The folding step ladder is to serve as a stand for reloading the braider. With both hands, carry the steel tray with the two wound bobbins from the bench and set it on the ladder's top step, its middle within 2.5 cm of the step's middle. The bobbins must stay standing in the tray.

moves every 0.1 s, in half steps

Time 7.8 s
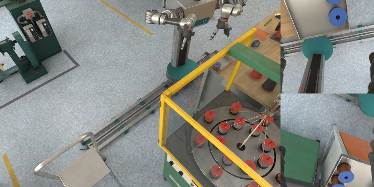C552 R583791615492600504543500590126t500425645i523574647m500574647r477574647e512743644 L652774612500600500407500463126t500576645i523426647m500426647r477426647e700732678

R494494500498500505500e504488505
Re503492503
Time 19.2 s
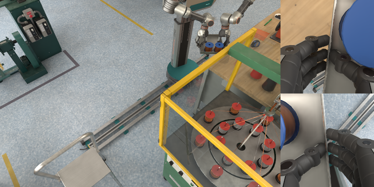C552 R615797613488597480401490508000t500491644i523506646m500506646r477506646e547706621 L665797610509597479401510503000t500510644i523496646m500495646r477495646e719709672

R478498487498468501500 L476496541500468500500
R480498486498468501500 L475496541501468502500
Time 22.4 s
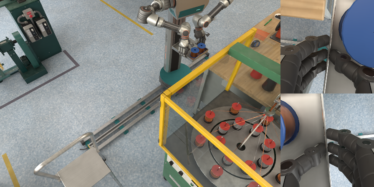C552 R577798583505597478422490438000t500491644i523506646m500506646r477506646e498714606 L615797614521597491425510435000t500510644i523495647m500495646r477495646e672700649

B514453499
B516451499
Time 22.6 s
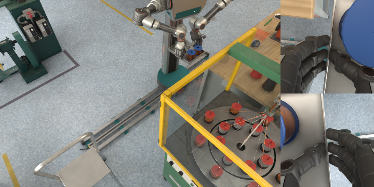C552 R568797576505597478422490438000t500491644i523506646m500506646r477506646e489714600 L607797608521597491425510435000t500510644i523495647m500495646r477495646e663700642

B516449500
B516446500
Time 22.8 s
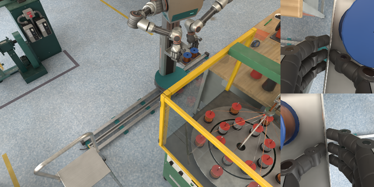C552 R559798568505597478422490438000t500491644i523506646m500506646r477506646e480714593 L597797600521597491425510435000t500510644i523495647m500495646r477495646e654700635

B517443500
B518441499
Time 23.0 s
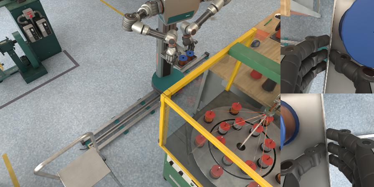C552 R549797560505597478422490438000t500491644i523506646m500506646r477506646e470714585 L587797592521597491425510435000t500510644i523495647m500495646r477495646e644700627

B519440499
B520438499
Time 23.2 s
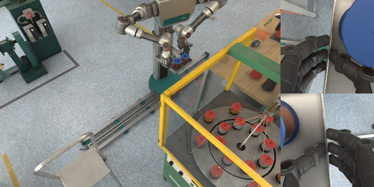C552 R538797552505597478422490438000t500491644i523506646m500506646r477506646e459714576 L576797583521597491425510435000t500510644i523495647m500495646r477495646e633700618

B520436500
B520434500
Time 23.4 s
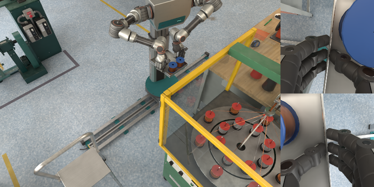C552 R526798542505597478422490438000t500491644i523506646m500506646r477506646e448714567 L565797573521597491425510435000t500510644i523495647m500495646r477495646e622700609

B521433500
B522432499
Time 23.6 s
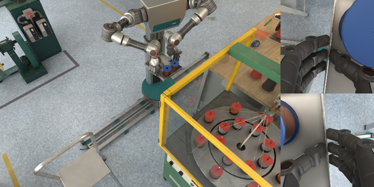C552 R514797532505597478422490438000t500491644i523506646m500506646r477506646e436714557 L552797564521597491425510435000t500510644i523495647m500495646r477495646e610700599

B522430499
B522429499
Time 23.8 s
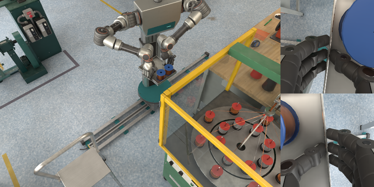C552 R501798522505597478422490439000t500491644i523506646m500506646r477506646e423714547 L540797554521597491424510435000t500510644i523495647m500495646r477495646e597700589

B522429500
B522428500
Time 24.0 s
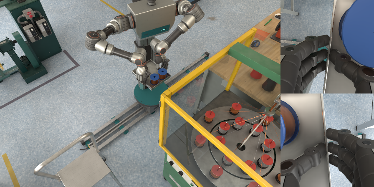C552 R488798512505597478422490439000t500491644i523506646m500506646r477506646e411714537 L527797543521597491424510435000t500510644i523495647m500495646r477495646e585700579

B523428499
B523427499
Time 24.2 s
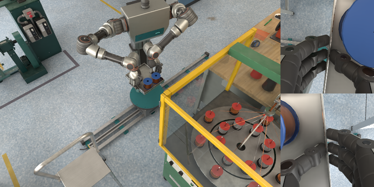C552 R475797502505597478422490439000t500491644i523506646m500506646r477506646e398714527 L514797533521597491424510435000t500510644i523495647m500495646r477495646e572700568

B523427499
B523427500
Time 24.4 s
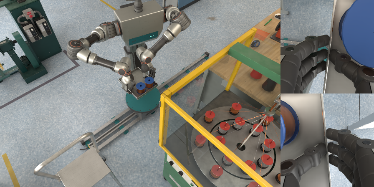C552 R462798491505597478422490439000t500491644i523506646m500506646r477506646e384714516 L501797522521597491424510436000t500510644i523495647m500495646r477495646e558700558

B523428500
B523428499
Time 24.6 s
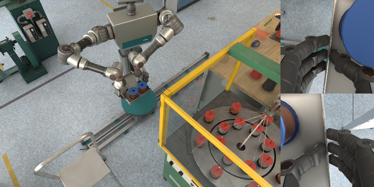C552 R449798481505597478422490439000t500491644i523506646m500506646r477506646e372714506 L488797512521597491424510436000t500510644i523495647m500495646r477495646e546700547

B522428499
B523429500
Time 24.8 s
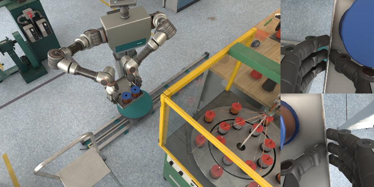C552 R436798470505597478421490439000t500491644i523506646m500506646r477506646e358714496 L475797502521597491424510436000t500510644i523495647m500495646r477495646e532700537

Li500513493m500511495 B523430500
L500498500 B522431499
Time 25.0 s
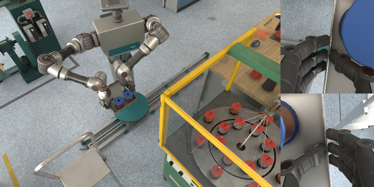C552 R423798460505597478421490439000t500491644i523506646m500506646r477506646e346714486 L462797491521597491424510436000t500510644i523495646m500495646r477495646e520700527

B521433499
B521434499
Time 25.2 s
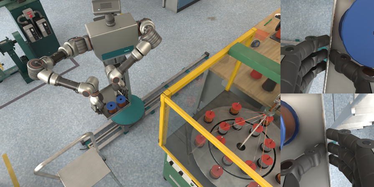C552 R411798450505597478421490439000t500491644i523506646m500506646r477506646e334714476 L450797482521597491424511436000t500510644i523495646m500495646r477495646e508700517

B521435500
B520436500
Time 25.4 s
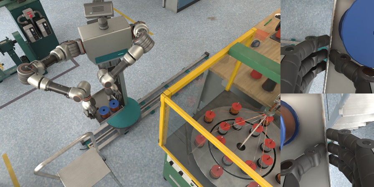C552 R400798441505597478421490439000t500491644i523506646m500506646r477506646e322714467 L438797473521597491424510436000t500510644i523495646m500495646r477495646e496700507

B520439499
B520441499
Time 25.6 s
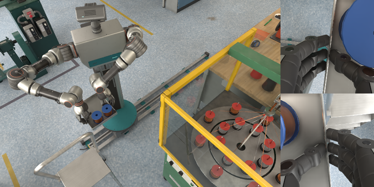C552 R389798432505597478421490439000t500491644i523506646m500506646r477506646e311714458 L427797463521597491424511436000t500510644i523495646m500495646r477495646e485700498

B518442500
B517444500
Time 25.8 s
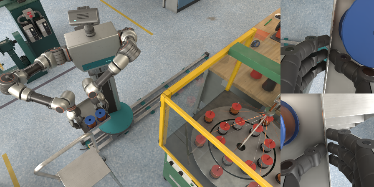C552 R378798424505597478421490439000t500491644i523506646m500506646r477506646e300714450 L417797455521597491424510436000t500510644i523495646m500495646r477495646e474700490

B517447499
B517450499
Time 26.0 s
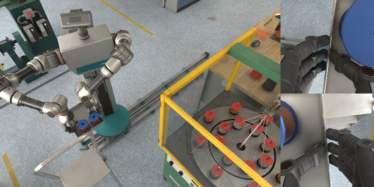C552 R369798417505597478421490439000t500491644i523506646m500506646r477506646e290714442 L407797448521597491424510436000t500510644i523495646m500495646r477495646e465700482

B516453500
B514455500
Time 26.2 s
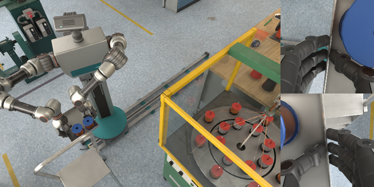C552 R360798410505597478421490439000t500491644i523506646m500506646r477506646e282714435 L399797441521597491424511436000t500510644i523495646m500495646r477495646e456700475

B513457500
B513460500
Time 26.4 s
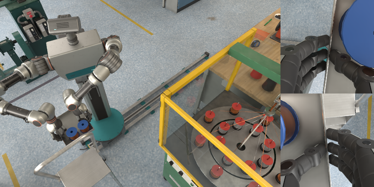C552 R353798404505597478421490439000t500491644i523506646m500506646r477506646e274714429 L392797435521597491424510436000t500510644i523495646m500495646r477495646e448700469

B513464500
B511467499
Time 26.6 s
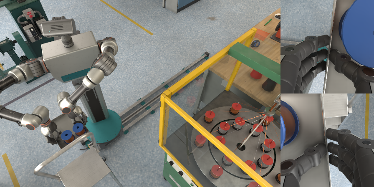C552 R346798399505597478421490439000t500491644i523506646m500506646r477506646e268714423 L385797430521597491424511436000t500510644i523495646m500495646r477495646e442700463

B509469499
B509473500
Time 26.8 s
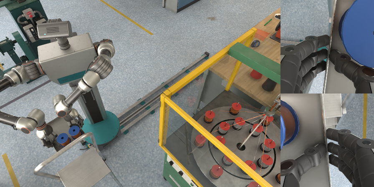C552 R341798394505597478421490439000t500491644i523506646m500506646r477506646e262714419 L380798425521597491424511436000t500510644i523495646m500495646r477495646e436700459

B508476500
B507479500
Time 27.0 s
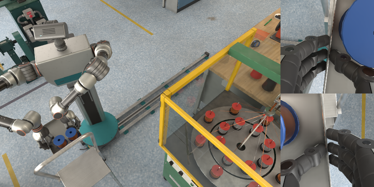C552 R337798391505597478421490439000t500491644i523506646m500506646r477506646e257714416 L375797422521597491424511436000t500510644i523495646m500495646r477495646e432700455

B506483500
B504486500
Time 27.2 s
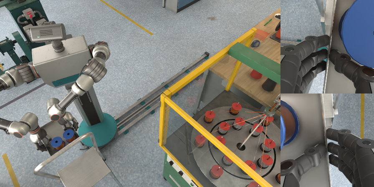C552 R334798389505597478421490439000t500491644i523506646m500506646r477506646e254714413 L373797420521597491424511436000t500510644i523495646m500495646r477495646e428700453

B503490500
B503493500
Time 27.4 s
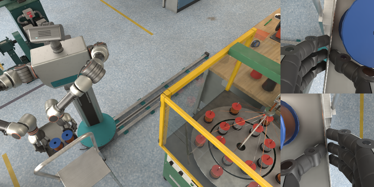C552 R332798387505597478421490439000t500491644i523506646m500506646r477506646e252714411 L371797418521597491424511436000t500510644i523495646m500495646r477495646e426700451

Rt500520490i500486493m500487494
hold
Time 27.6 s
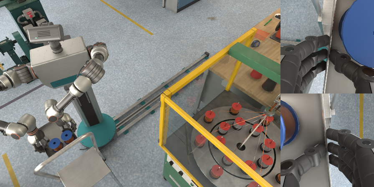C552 R332798387505597478421490439000t500491644i523506646m500506646r477506646e251714411 L371797418521597491424511436000t500510644i523495646m500495646r477495646e426700450

hold
hold
